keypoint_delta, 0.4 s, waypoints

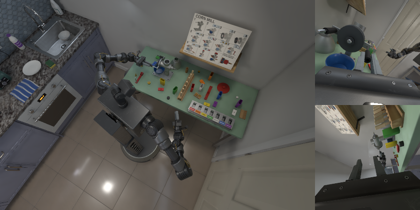R 105 1350 483, -7 -25 97, -14 96 24, 34. L -139 1319 974, 88 0 -48, -46 -26 -85, 17. Base. Camera 1489, -4 92 38, 100 5 0

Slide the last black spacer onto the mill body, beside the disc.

R500500499 L542500478508504515492495486 B500500500
